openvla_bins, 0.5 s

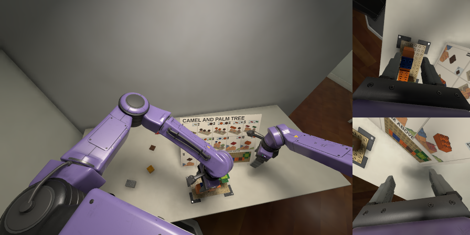R 408 206 688, 0 66 76, 58 -62 53, 80. L 110 292 603, -16 67 72, -21 -74 64, 49. Base. Camera 1537, 0 -65 -76

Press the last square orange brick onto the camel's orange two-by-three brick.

128 128 128 128 128 128 217 39 112 147 131 101 88 132 128 128 128
